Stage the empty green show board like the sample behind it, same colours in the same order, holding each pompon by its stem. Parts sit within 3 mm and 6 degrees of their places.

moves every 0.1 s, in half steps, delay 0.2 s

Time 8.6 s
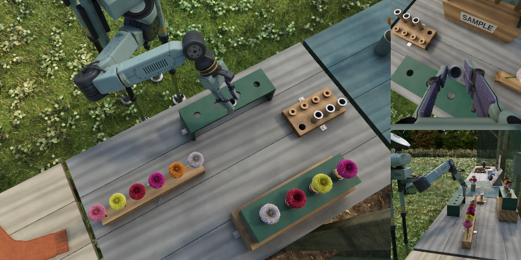C568 R511746371548581467443500418034e395727381

R402512506
R426518504
R451520502
R476514502
R493506501
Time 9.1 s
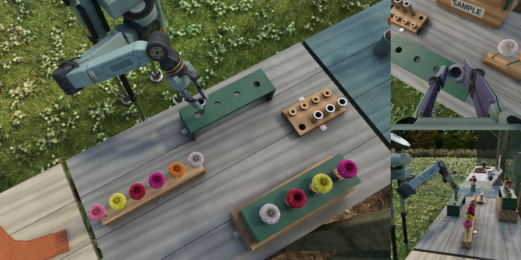C568 R488749373547582467443500418034e377735390

hold
hold
R500512500
R501524503
R501528503
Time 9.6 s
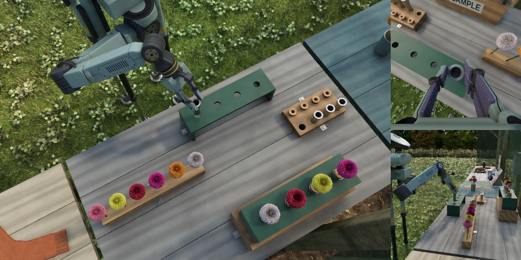C568 R485751373547582467443500418034e374738392

R500532500
R500542500
R500552500
R500558500
R500558500
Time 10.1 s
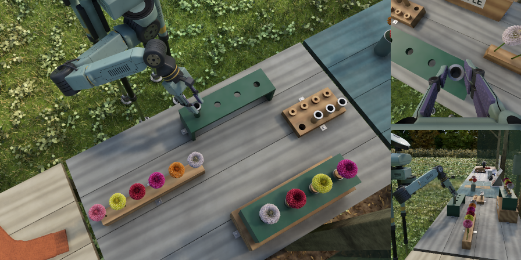C568 R486759373547582467443500418034e373743393

R499550502
R499534502
R500516500
hold
hold
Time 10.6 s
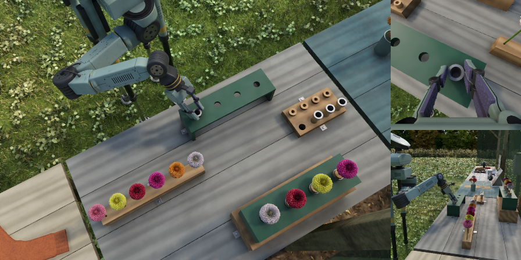C568 R486773373547582467443500418034e370750394

R500502500500500500510
hold
hold
hold
hold
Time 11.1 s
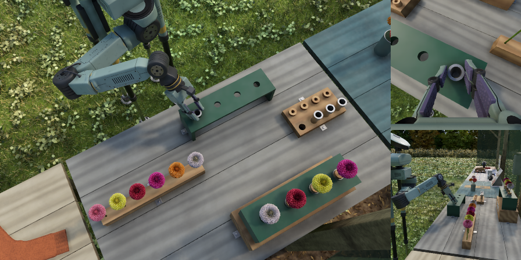C568 R486774373547582467443500418042e370751394

hold
R500486500
R499458502
R520448502
R555456504
R586478503
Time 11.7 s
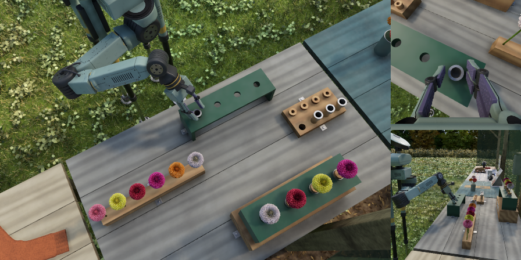C568 R485770373547582467443500418044e371749394

R600494502
R609500502
R609502502
R610504501
R606504500
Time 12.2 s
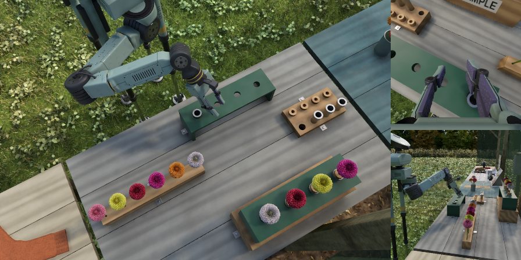C568 R511764374547582467443500418044e399734378

R610504501
R610504501
R610504501
R609504502
R607504501
